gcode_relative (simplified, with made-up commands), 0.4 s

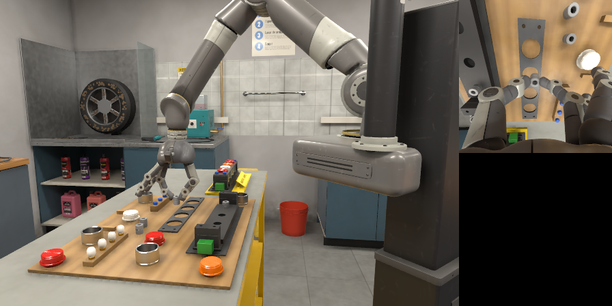R 520 302 90, 4 4 -100, 67 74 5, 15, tips 0 -21 175, 30 110 168, 0 17 177, -30 111 168. Base. Camera -387 689 369, 83 -54 -15, -55 -84 -1

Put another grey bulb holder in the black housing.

G91 G1 X-82.5 Y-70.1 Z-0.2 A0.0 B0.0 C0.0 S0.0
M100 (index) 0.0 -9.5 5.2
M100 (ring) 0.0 -7.6 4.5
